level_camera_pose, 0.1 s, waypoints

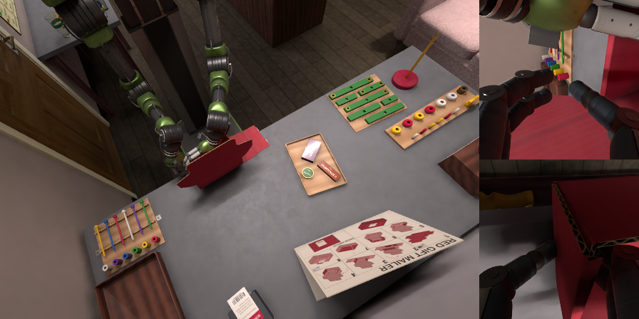R -353 1008 409, 30 94 -14, 79 -17 58, 3, tips 0 -9 143, 12 13 146, -12 12 146. L -311 886 380, -76 36 -54, 39 92 7, 16, tips 0 19 147, 12 -14 147, -12 -14 147. Base. Camera 1813, -10 91 41, 99 11 0
R412752352530594486579483558003t500500500i500500500m500500500 L422722345424536446539592507016t500500500i500500500m500500500 B500500500

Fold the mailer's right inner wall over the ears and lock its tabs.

R412752352529595486580484558000t500508496i500492497m500491496 L430722353424537447540592507013t500497499m500500499
